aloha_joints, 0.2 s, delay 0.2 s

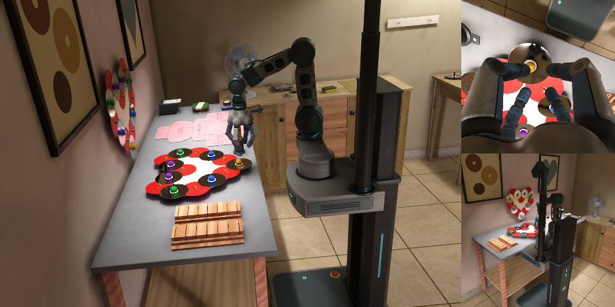R joints 94 -79 -3 125 0 58 -79, 326 -238 129, 1 0 -100, 43 90 0, 42, tips 0 -30 157, 30 0 158, 0 31 158, -31 0 158. Torso joints 583. Base. Camera 390 1329 793, -1 -91 -41, -100 5 -9
[1.641, -1.385, -0.051, 2.177, -0.001, 1.007, -1.379, 0.26, 0.000, -0.030, 0.157, 0.030, 0.000, 0.158, 0.000, 0.031, 0.158, -0.031, 0.000, 0.158, 0.583, 0.000, 0.000, 0.000]

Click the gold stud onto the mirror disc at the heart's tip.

[1.648, -1.433, -0.217, 2.175, -0.007, 1.183, -1.332, 0.26, 0.000, -0.030, 0.157, 0.030, 0.000, 0.158, 0.000, 0.031, 0.158, -0.031, 0.000, 0.158, 0.583, 0.000, 0.000, 0.000]
